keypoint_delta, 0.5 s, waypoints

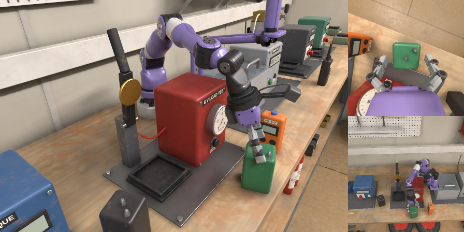R 180 334 449, 36 93 -10, -28 0 -96, 82. Camera 1287, -2 48 88, 100 4 0

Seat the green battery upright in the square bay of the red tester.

R513531497500500498500500498
